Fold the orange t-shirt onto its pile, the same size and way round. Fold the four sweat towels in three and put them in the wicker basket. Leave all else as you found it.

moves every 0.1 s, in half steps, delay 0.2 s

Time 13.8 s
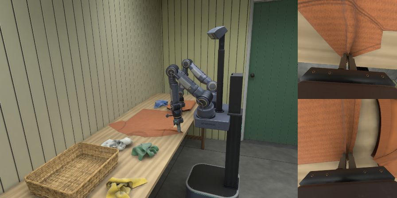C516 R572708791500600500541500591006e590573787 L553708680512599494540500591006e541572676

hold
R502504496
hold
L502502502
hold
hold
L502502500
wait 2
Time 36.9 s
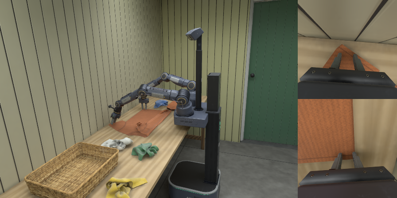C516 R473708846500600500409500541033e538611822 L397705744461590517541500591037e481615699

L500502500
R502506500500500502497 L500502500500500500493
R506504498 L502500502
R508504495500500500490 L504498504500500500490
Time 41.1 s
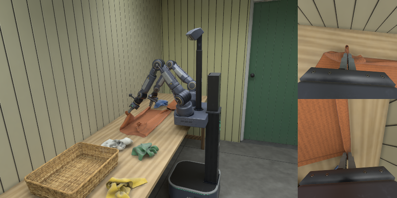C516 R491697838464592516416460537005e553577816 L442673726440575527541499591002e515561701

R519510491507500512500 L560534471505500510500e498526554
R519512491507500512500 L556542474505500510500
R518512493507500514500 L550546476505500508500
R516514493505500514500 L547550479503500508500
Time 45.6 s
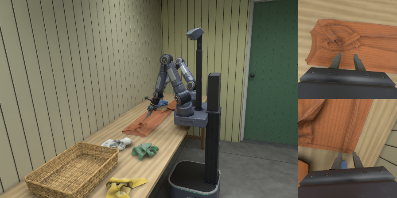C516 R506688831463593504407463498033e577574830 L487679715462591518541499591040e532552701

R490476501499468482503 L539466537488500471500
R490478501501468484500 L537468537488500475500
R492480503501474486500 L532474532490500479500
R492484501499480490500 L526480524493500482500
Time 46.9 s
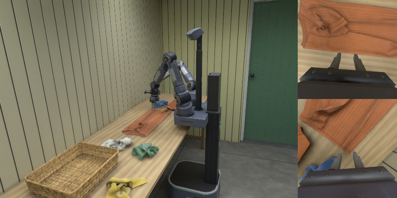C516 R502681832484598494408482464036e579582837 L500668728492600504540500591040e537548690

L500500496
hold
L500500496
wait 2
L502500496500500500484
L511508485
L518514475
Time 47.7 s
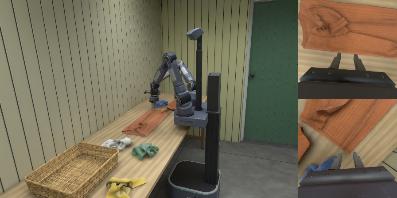C516 R502681832484598494408482465036e579582837 L499669728492600504540500591040e537548690

L516512479
L507504489500502500500
hold
hold
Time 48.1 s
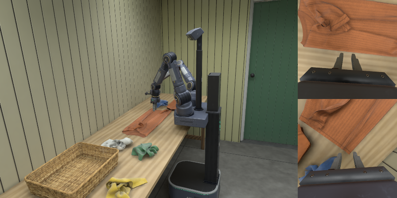C516 R502681832484598494408482464036e579582837 L502671724492600504540500591024e537548689

hold
hold
L486500497500500502500
L468500496502500504500
L447500494502498506500
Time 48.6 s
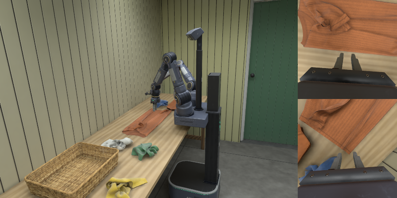C516 R502681832484598494408482464036e579582837 L502671724492600504541500591024e537548689

L435502493503498508500
L423506492503500510500
L413508492505500512503
L407512491507500514500
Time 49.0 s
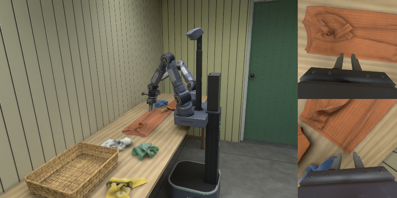C516 R502681832483598494408482465036e579582837 L490671723487599505540500591024e533549690

L405518489507500514500
L407524487507500516500
L415530486507500518500
L427546485507500518500
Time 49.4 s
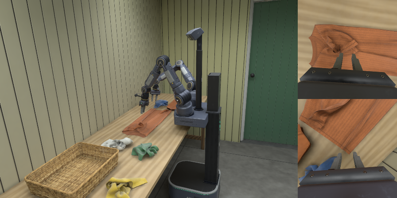C516 R502681832483598494408482465036e579582837 L470675722479597510541500591027e523554691

L439564482507500516497
L451580482507500516500
L463582485505500516500
L483564489505500512500
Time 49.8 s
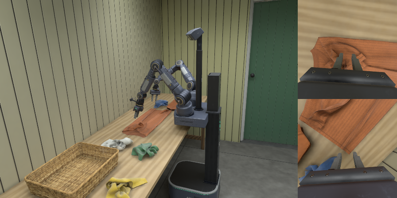C516 R502681832483598494408482465036e579582837 L455686719468594514541500591027e511562692

L505542490
L529522484502500504500
L547514479
L551508478
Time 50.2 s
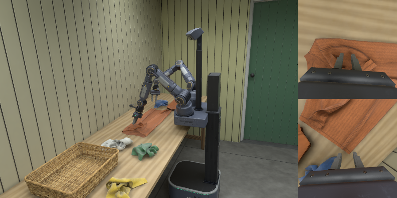C516 R502681832484598494408482464036e579582837 L452698717462591517541500591024e501571695

L547506479
L543504481
L539504483
L539504483
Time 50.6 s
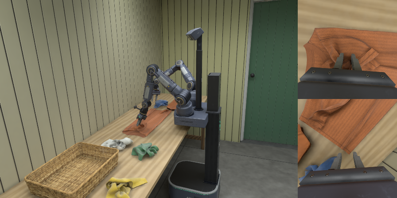C516 R502681832484598494408482464036e579582837 L462700712461590517541500591024e502571697

L539504483
L541504481e503500512
L541506481e501502514
L539506483e499506510
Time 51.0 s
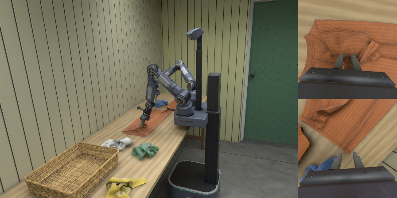C516 R502681832484598494408482464036e579582837 L470701709461590517541500591024e503570697

L541506481e496506506
L539506481e494508504
L537506483e492508505
L533504486e494506504
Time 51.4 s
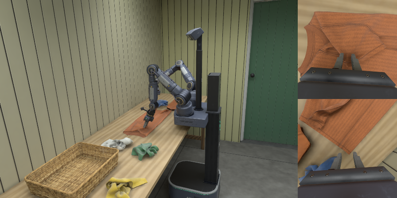C516 R502681832484598494408482464036e579582837 L478703705461590517541500591024e503571699

L533500488498500496500e500502502
L531490492497500492500e516484497
L534476497495500488500e533464492
L536462503493500484500
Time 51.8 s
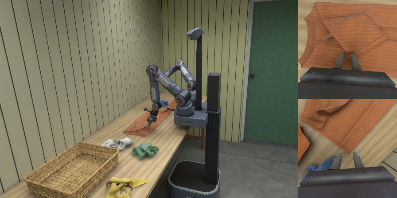C516 R502681832484598494408482464036e579582837 L485703703463591516541500591024e502572700

L537450511493500484500
L531446518493500484500
L526448522493500484500
L520450527495498486500
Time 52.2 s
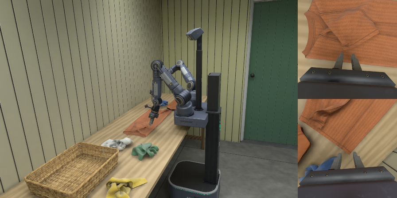C516 R502681832484598494408482464036e579582837 L492695704472595512541500591024e512562698

L520452533495500488500
L519454535495500490500
L519456535495500490500
L517460535497500490500
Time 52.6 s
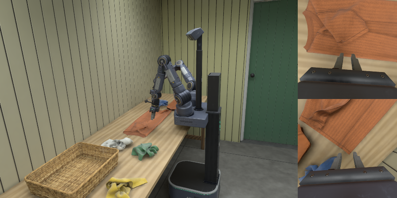C516 R502681832484598494408482464036e579582837 L496685710481598508541500591024e526553695

L517464535497500492500
L514468531497500492500
L514472527498500494500
L510476523498500494500
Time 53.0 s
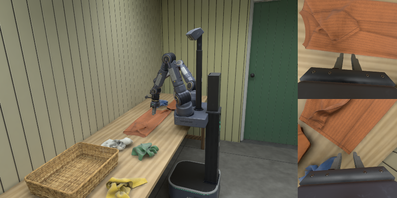C516 R502681832484598494408482464036e579582837 L500677718487599505540500591024e536549695

L510480521498500496500
L507484518
L505488512500500498500
L502492504
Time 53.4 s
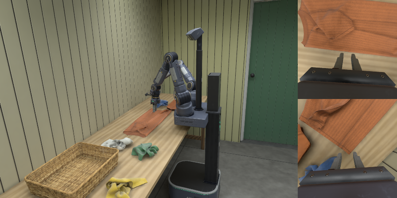C516 R502681832484598494408482464036e579582837 L502672723491600504540500592024e540548694

hold
hold
hold
R498498500500498500500 L507502510
R496496504502496498500 L514504521500500498500
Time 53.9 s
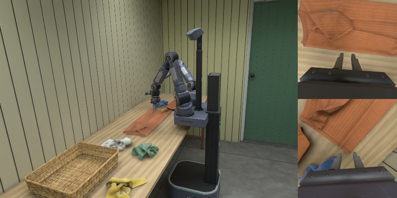C516 R502681832484598494408482464036e579582837 L502671724492600503540500592024e541548694

R493494509502492498500 L520506533
R491490511502490498500 L525506540
R489490513502490498500 L530510550500500498500
R487488513502488498500 L534512558500500498503
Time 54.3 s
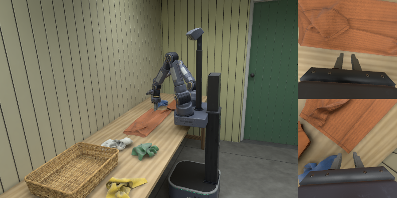C516 R501680834485599494410484461036e578583837 L505672729493600503540500592024e542548697

R483488515502486498500 L539516565498500498500
R481486519502484498503 L544518573498502496500
R484486521504482496500 L548522581
R484486521504480496500 L548524585500500496500
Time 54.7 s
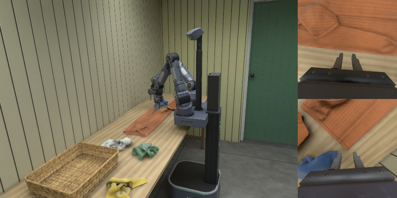C516 R498678837487599493413486452036e576585838 L512675742494600502540501592027e545550707

R483486519504478496500 L549526587500500496500
R486486521504478496504 L548528585500500494500
R487486519504478496500 L548532583500500494503
R491486519504480496500 L544532579
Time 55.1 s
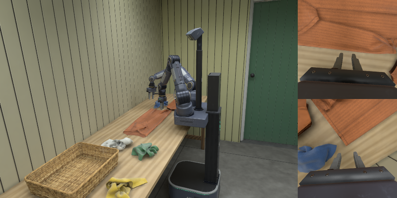C516 R494676842491599494421489440040e573588838 L522680760497600500541501591027e549556721

R493488517504478496500 L542532577500500498500
R495490516504478496500 L540534575500500498500
R497488516504478496500 L540540577
R499488516506480496500 L538542575
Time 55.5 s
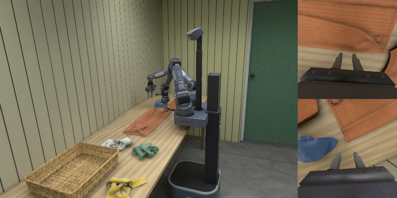C516 R492673846495600495431493428040e569591838 L531687777499600499540501591030e553565733

R501490516506480498500 L537544571
R501490514506478498500 L535544566
R501492512504480498500 L526540550
R500494506504482498500 L517532537
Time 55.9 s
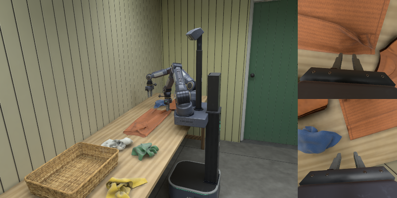C516 R492672850498600498443497418040e567592838 L539697793500600499540501591030e557576745

R502496502502488498500 L500526526
R502498498502492498500 L486522521
R500500496500494500500 L473516520
R500500496500496500500 L465510521
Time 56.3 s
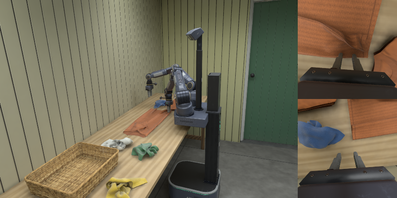C516 R492671852500600500452500412040e566592838 L541704801500600499541501591030e559586751

R502498498500496500500 L459504521
R502498498 L453500521
R502500498500496500500 L451498522
R502502498500496500500 L449498522
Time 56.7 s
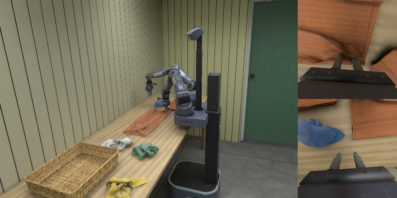C516 R492671852500600500455500411040e566593838 L534706806500600499541501591030e554591754

R502502498500496500500 L451498522
R500500496500496500500 L451498520
R500502496 L463498515
R502504494502498500500 L479494508502500500503e490512503
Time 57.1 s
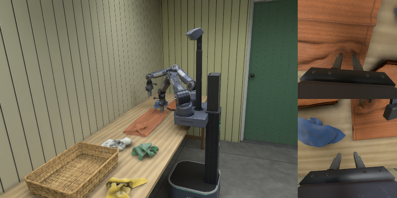C516 R492672852500600500458500409040e566593838 L523706811500600499541501591030e547596755

R503508488e502508506 L498478504e504496500
R503514482500498502500e500510506 L512460505500500500504
R502524472e498510504 L523450506
R501530464500500500500 L526452504500500500505
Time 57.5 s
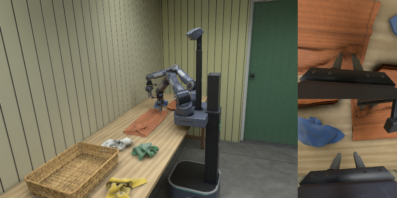C516 R492673851500600500459500409040e566594838 L520703813500600500540500591030e545598755

R503534460 L532468500
R503540456 L540484497
R503542458 L551500490
R503542460 L559504488500500500503
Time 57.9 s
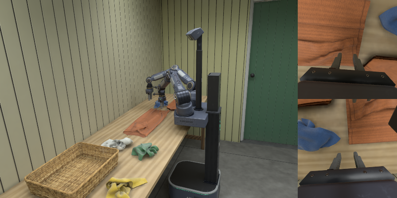C516 R492681844500600500459500409040e566595838 L525695814500600500540500591036e549592754

R505542466 L559508484
R506542469 L555508484
R503536480 L539508487
R503534484 L527510492
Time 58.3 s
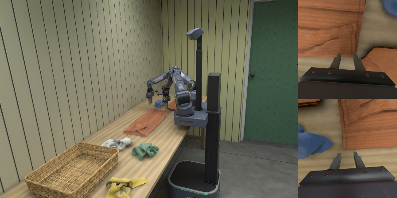C516 R493690836500600500459500409040e564597838 L537696812500600500540500591039e556590753

R503528490 L518512495
R503526492 L514514493
R504522494 L512514495
R504520494 L508514495
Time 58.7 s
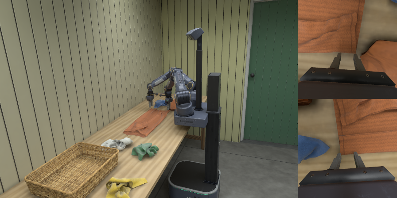C516 R493697834500600500459500409040e562600838 L542699810500600500540500591039e559589753

R504518496 L506512498
R502516498 L504510496
R502510498 L502508498
R502506498
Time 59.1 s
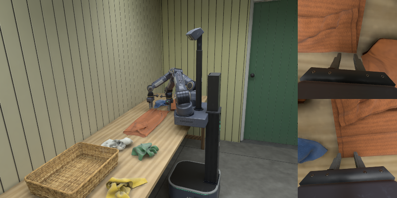C516 R493701833500600500459500409040e561602839 L544702810500600500540500591039e560591754

L502502498
hold
hold
hold
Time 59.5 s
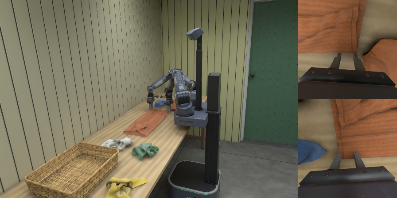C516 R494703833500600500459500409040e560603839 L544703810500600499540500591039e560592754

hold
hold
R500498496 L500496498
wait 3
R500500498 L492502503
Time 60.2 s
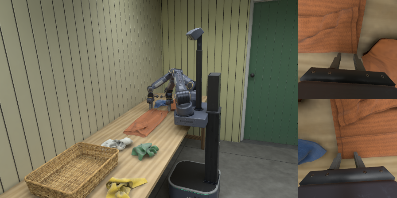C516 R493703833500600500459500409040e560603839 L544703810500600500541500591039e560591754

R498504500 L482504505
R496506500 L477506508502502500500
R496506500 L479506508
L488504503
hold
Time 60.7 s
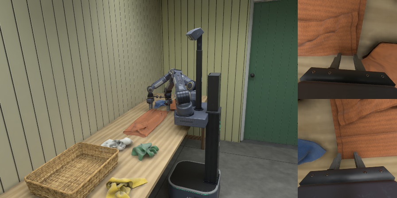C516 R493704833500600500459500409040e560604839 L540704811500600500541500591039e558593755

L500498498500500502500
hold
hold
R500502498 L500500498
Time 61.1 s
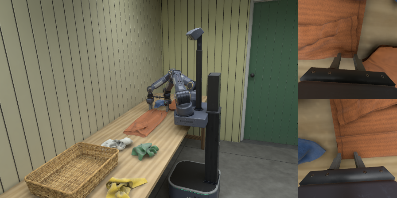C516 R493704833500600500459500409040e559605839 L539704812500600500541500591039e557594755

R500504498 L502504498
R502506498 L502506498
R502504498 L502506498
R502506498 L500506498
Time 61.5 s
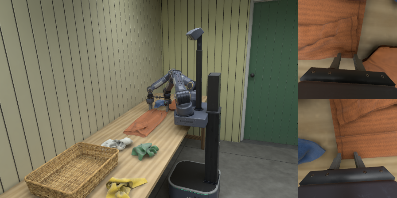C516 R492705833500600500459500409040e559605839 L539705812500600500541500591039e557594755

R500506498
R500506498
R500504498 L502504498
R502504498
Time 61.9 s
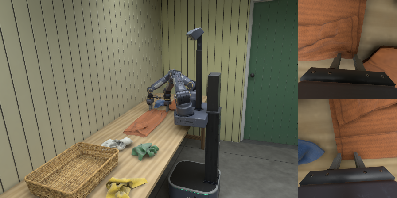C516 R493707833500600500459500409040e559606839 L539706812500600500541500591039e557595756

hold
L500502496
R500504498 L500504496
hold
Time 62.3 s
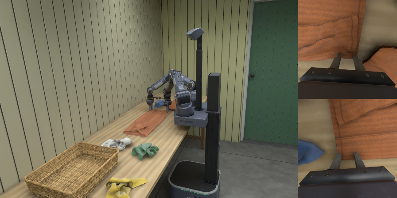C516 R492707833500600500459500409040e558606839 L539706812500600500541500591039e557596756

R502504498500500500493 L502504498500500500494
R502504496 L500504494
R500504494500500500490 L497504492500500500490
R497504490500500500490 L497504490
R497504488500500500490 L497506488500500500490
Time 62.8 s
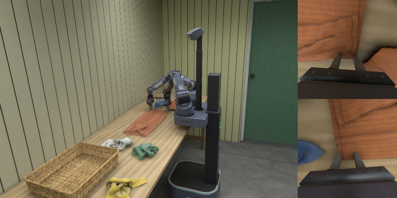C516 R492707833500600500459500409040e558606839 L539707812500600501541500591039e557596756

R499504490500500500490 L497504488500500500490
R499504490500500500490 L497504488498500500490
R499506490500500500490 L497504488498500500490
R499506488500500500490 L497506488498500500490
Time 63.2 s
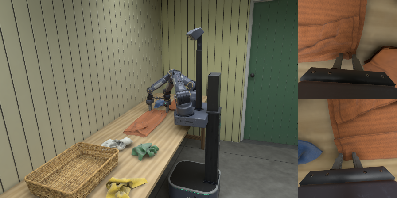C516 R492707832500600500459500409030e558606838 L538707811500600501541499591029e556595755

R499506486498500500490 L497506486498500500490
R499504484498500498493 L495504484500500500493
R499504486500500498494 L497504486500500500494
L499506490
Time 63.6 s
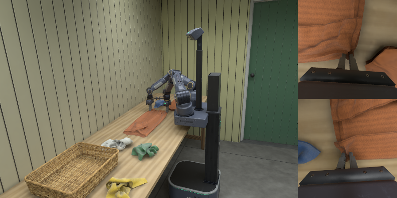C516 R491707831499600501459500409012e557606838 L538707810500600501541499591011e556594755

R502506494
hold
R502506496498500500490
L500506494498498500490
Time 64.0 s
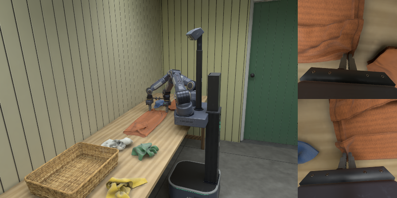C516 R490707830500600501459501409006e556606837 L537707809500600501541499591006e555593755

hold
hold
hold
hold
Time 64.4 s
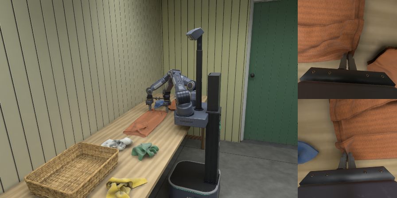C516 R490707830500600500459500409005e556606837 L537707809500600501541499591005e556593755

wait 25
R499492490500500500500 L499492488
R497474482502500500500 L495474480500500498500
R492450469 L492450471
R487430461504500498500 L487430463504500498500
R483424455506500496500 L485424457504500498500
R481426453506500496500 L482426453506500496500
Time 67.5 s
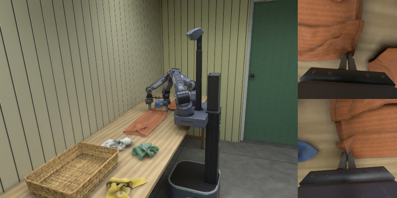C516 R489703827500600501459501409005e556603836 L536702805501600501540499591005e555588752

R481428453508500497500 L480430451506500496500
R480430451508500497500 L480432451506500498500
R480432449508500497500 L482434449506500498500
R478432445508500497500 L480432447506500498500
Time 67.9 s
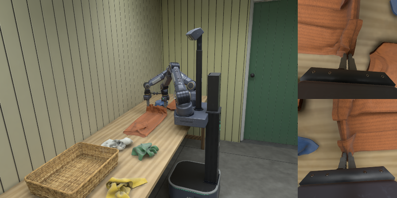C516 R485687818503600505460506409005e553594829 L532687796503600505540494591005e551573741

R476432444508500497500 L478434443508500497500
R476434442506500496500 L478436443508500495500
R476438442506500496500e471490460 L478438441506500496500
R473440440508500497500e469492456 L475438440506500498500
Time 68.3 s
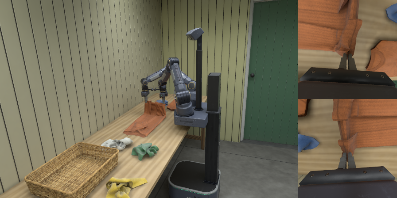C516 R481673807504599511460512409005e549587821 L528673786505599510540489591005e548561727

R473442438508500497500e468494450 L475440436506500498500
R473444438508500497500 L475444436506500498500
R478454447506500498500 L480456445506502498500
R485468461506500498500 L485470461504500498500
